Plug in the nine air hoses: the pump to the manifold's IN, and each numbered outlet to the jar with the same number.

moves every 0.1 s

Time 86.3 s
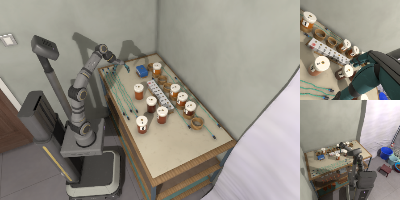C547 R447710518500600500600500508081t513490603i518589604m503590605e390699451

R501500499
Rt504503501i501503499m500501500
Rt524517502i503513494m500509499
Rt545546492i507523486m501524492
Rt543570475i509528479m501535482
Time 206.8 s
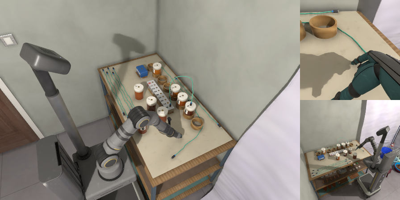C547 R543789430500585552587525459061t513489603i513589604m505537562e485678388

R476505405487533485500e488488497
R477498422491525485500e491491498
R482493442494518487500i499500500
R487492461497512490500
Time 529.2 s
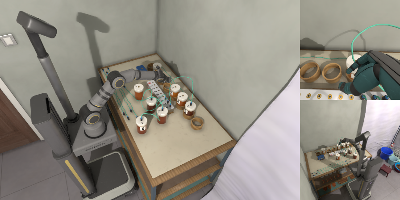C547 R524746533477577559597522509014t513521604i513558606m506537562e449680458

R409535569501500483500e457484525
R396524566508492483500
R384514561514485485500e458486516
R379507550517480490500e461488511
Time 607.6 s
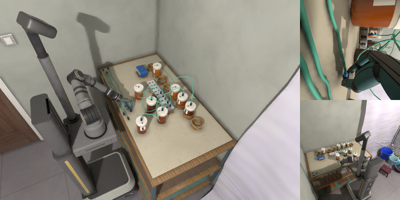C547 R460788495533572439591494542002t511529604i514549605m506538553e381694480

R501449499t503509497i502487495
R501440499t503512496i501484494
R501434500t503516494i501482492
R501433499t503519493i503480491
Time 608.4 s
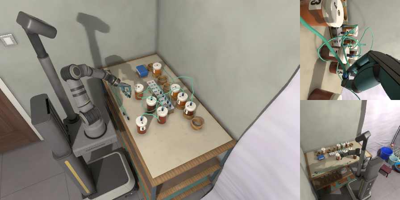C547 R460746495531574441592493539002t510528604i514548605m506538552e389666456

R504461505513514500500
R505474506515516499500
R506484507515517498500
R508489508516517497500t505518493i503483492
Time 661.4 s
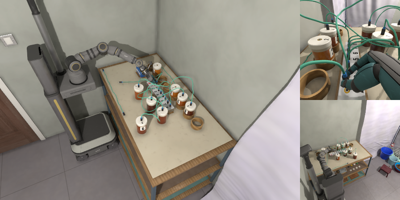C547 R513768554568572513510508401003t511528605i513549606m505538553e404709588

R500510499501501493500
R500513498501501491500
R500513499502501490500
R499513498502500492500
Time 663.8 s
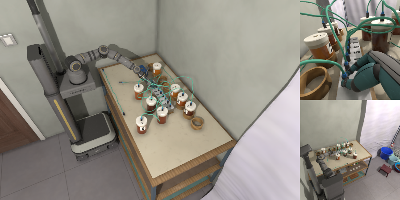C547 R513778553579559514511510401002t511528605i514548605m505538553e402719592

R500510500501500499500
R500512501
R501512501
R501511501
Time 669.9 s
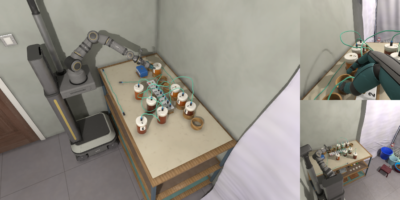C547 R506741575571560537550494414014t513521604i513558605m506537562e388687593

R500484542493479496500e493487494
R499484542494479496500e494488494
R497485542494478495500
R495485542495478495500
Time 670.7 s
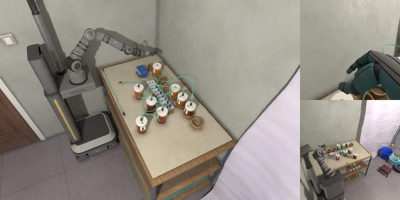C547 R502731606554559560583475450014t513521604i513558605m506537562e384679589

R486484543496479494500
R485485542497479493500
R484486539497480493500e496495498
R486488533498483494500
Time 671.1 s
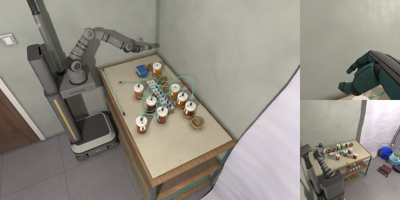C547 R496726620543558569590466473014t513521604i513558605m506537562e383676587

R487490526499487496500
R492494516500492497500
hold
hold
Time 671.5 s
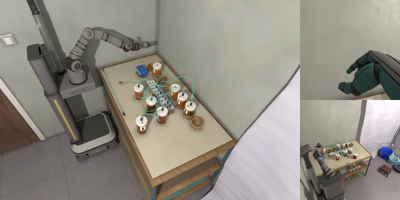C547 R493724626538557573591463481014t513521604i513558605m506537562e382675587

hold
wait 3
B500494500
B500484500
B500472500
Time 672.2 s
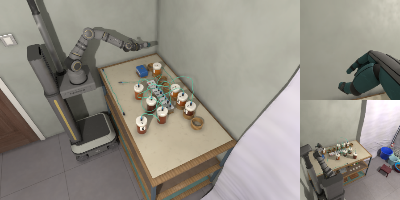C547 R494724625538557573591463482014t513521604i513558605m506537562e383676585

B500460500
B500450500
B500441500
B500435500
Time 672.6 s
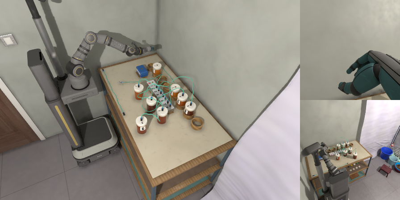C547 R502724607538557573591463481014t513521604i513558605m506537562e391675569

B500430500
B500427500
B500426500
B500429500
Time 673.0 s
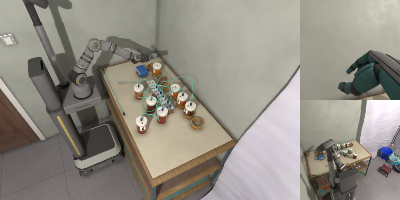C547 R515724582538557573591463481014t513521604i513558605m506537562e403675543

B500433499
B500439499
B500447500
B500458500
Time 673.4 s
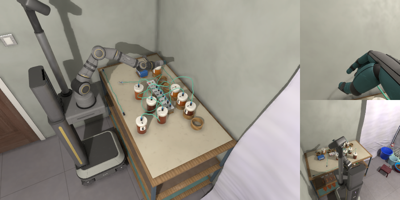C547 R526724559538557573591463481014t513521604i513558605m506537562e414675521

B500469500
B500480500
hold
hold
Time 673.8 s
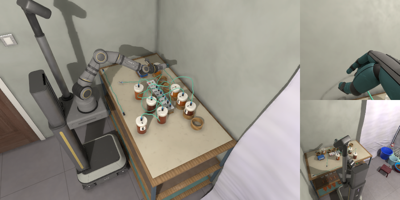C547 R530724551538557573591463481014t513521604i513558605m506537562e418675512

hold
hold
hold
R494502509500495501500
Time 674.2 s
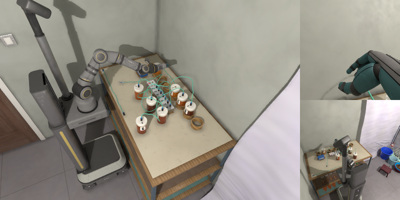C547 R529724551538557573591463481014t513521604i513558605m506537562e418675513

R487504520500490502500
R478506532500485503500
R472508536500481503500
R467509538499479503500
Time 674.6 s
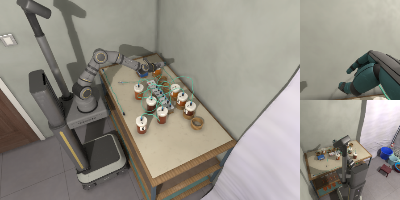C547 R523726561526558578594465495014t513521604i513558605m506537562e418675512

R465510536499478504500e500501501
R463509535499478504500e499501503
R462509533499478504500e499502504
R460509531499477504500
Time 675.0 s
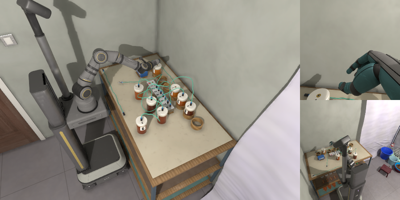C547 R509729573502559580593469520014t513521604i513558605m506537562e417675512

R460510528498477504500
R459509524498478504500
R459509522498478503500
R458509520498478503500
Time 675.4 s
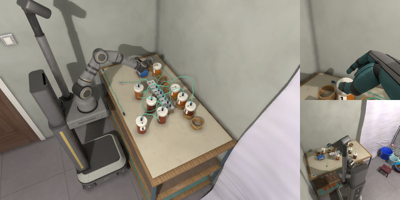C547 R494732582479561577586474544014t513521604i513558605m506537562e417675513

R458510518498477503500
R458510515497478503500
R458509512497478503500
R458509510497478503500
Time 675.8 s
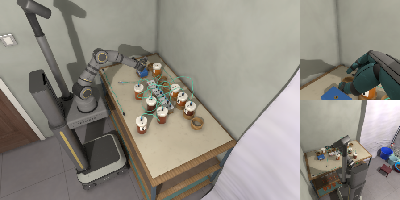C547 R478736588458562566572478566014t513521604i513558605m506537562e417676515

R458509508497477502500
R459511505497478502500
R460511502497478502500
R461514500497478502500
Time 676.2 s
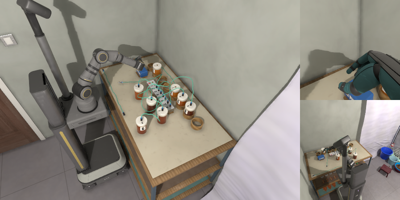C547 R463740590441563550552482583014t513521604i513558605m506537562e417678516

R462516498496477501500e500510511
R463522496496477501500
R465526494496478501500
R466531491496478501500
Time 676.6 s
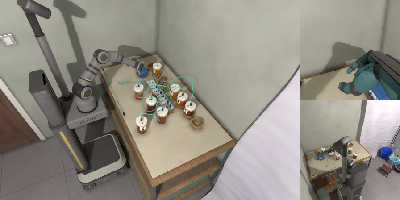C547 R450747588429564530528487595014t513521604i513558605m506537562e417682520

R468536490496478500500
R469542488496478500500
R472546488497479500500
R477545488497481500500
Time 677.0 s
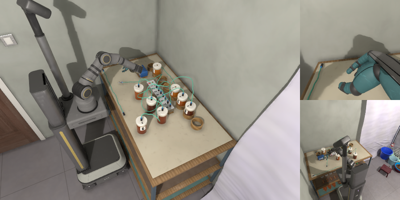C547 R438761584424565508503491600014t513521604i513558605m506537562e419689525

R483541490498485500500
R489533492498490499500
R493524494499494499500
R496513497
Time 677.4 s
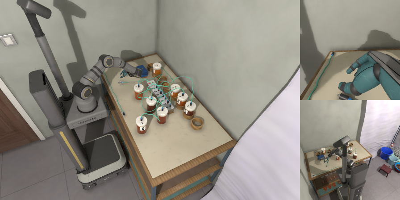C547 R433774580425565495488494599014t513521604i513558605m506537562e421697528

R498505498500498500500
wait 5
R501500499
hold
hold
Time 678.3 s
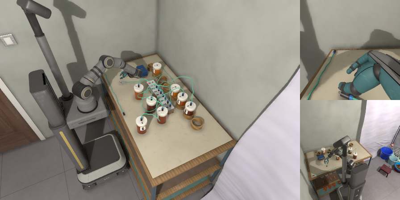C547 R433775580425565494486494599014t513521604i513558605m506537562e422698528

hold
R500511500500502500500
R499523501500504500500
R499535502500504500500
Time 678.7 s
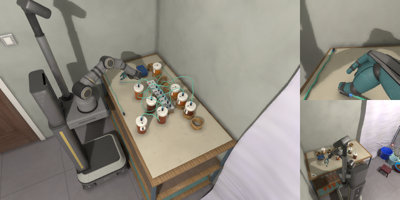C547 R433780580424565496489494599014t513521604i513558605m506537562e422700529

R499536502500504500500
R499531501
R499523500
R500515499
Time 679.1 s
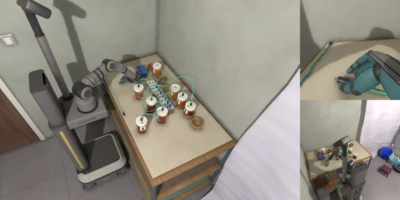C547 R432790581424565497491494599014t513521604i513558605m506537562e424707530

R501510499
R501506499
Rt497499500
Rt497503500i500495500
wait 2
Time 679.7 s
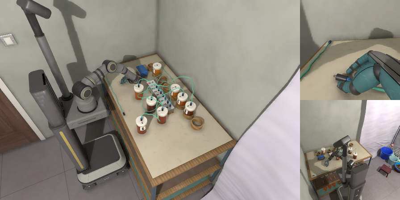C547 R433791581424565498491493599013t516521605i513557606m506537562e425709530

Rt496504500i500493500
R498504499t496505500
Ri500492499
Rt497506500i501489499
Rt497507499
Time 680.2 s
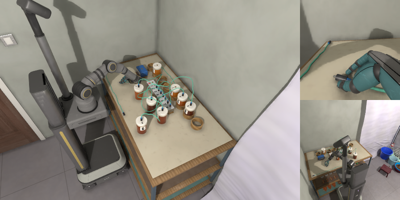C547 R433791581424565498492493599011t516522605i513556607m506537562e425709530

Rt496508499i501489499
Rt496508499i501488498
hold
Rt497506499
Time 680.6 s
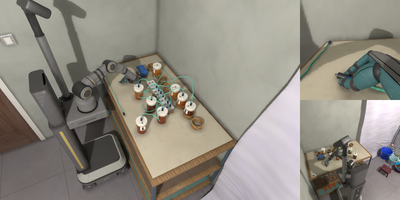C547 R433791581424565498492493599004t516528605i514551607m506537562e425709530

Rt497506498i501487497
Rt498516494i503478492m500500498
Rt499525489i505470486m500500497
Rt500527487i506470485
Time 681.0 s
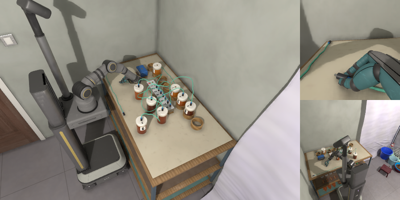C547 R433791581424565498491493599002t517528605i514548607m506537561e425709530

Rt499527488m500500497
Rm500500497
hold
hold
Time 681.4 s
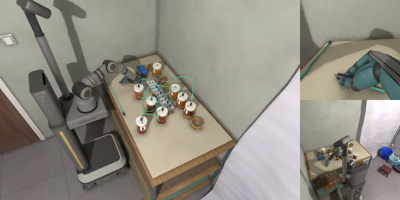C547 R433791581424565498492493599002t516528605i513548607m506537557e425709530

Rm500500497
hold
hold
Rm500500498
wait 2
R499500498m500501499
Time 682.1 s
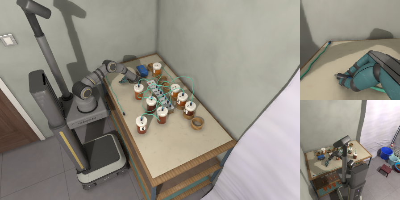C547 R433791581424565498492493599002t516528605i513548607m506537554e425709530

R499493498499500499500
R499479498500500497500
R500463499501501493500t500523490i505473488
R503449499503501488500t499516494i504481492
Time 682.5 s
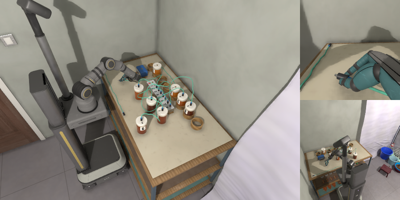C547 R433784581428569499492493599002t516528605i513548607m506538553e423703530

R506441500505501483500t499518493i504479491
R514438500506502480500t500521492i505476490
R521437502506503479500t500524490i505474488
R529440502505503480500t501526488i506472486
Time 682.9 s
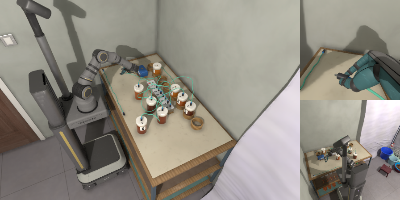C547 R438763582446584506493488599002t515528605i513548607m506538553e414684524

R534443503504503481500t501527488i506470485
R539446503504504482500t500520492i505477490
R542449503503505482500t499513496i503484494
R546451502503506483500t499514495e495491493
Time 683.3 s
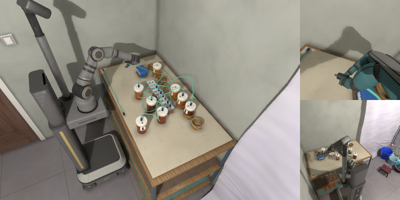C547 R452745583466593512495485599003t515528605i513548607m506538553e410675518

R548454502502506483500
R550457502502507483500
R551460501501507483500t500517494i502481493
R554463500501508482500t501519493i503478491
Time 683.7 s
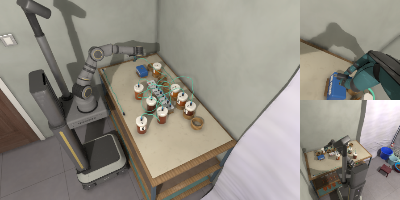C547 R470730584487598516499484599003t514528604i516549607m506538553e410674517

R555466499500509482500t501521492i502476490
R556470497499511482500t503524490i502473487
R555476495498512481500t504526488i505471486
R552484492497513481500t504527488
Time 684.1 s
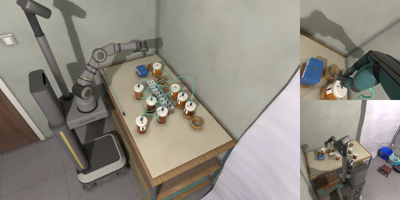C547 R490720583510598514508485599002t513528604i513548607m506538553e415677518

R549492490496514482500t505527488
R547502485494515483500
R547510481493515483500
R547518475492515484500
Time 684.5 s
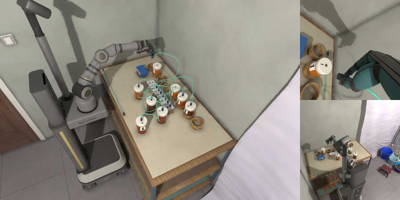C547 R507721578531595504523489597002t516528605i513548607m506538553e417681520

R548524471491516485500
R548528467491516486500
R547531465490516487500
R545532463489515487500
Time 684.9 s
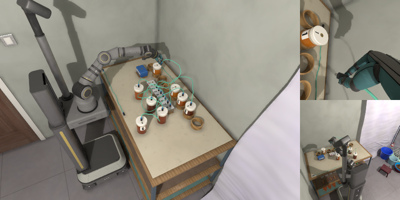C547 R524730567545588486539494592002t517528605i513548607m506538553e421687522

R543532462488515488500
R542533459488515489500
R540531457489514491500
R535528458492510494500t499527488
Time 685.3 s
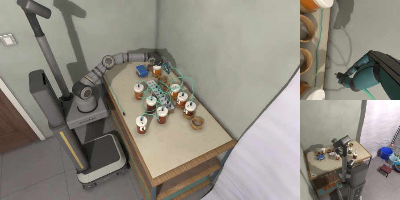C547 R539741552551579466554501584002t518529605i513548607m506538553e426697524

R529523462495506497500
R523518467t498523490i505474488
R519515471499501499500t498516495i504481493
R516512475t498513496i503484495
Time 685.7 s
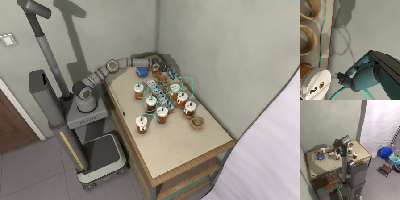C547 R547747541552577462557503582002t517528605i513548607m506538553e433703520

R513510479
R510508483t497514495i503481493
R508505487
R506504490
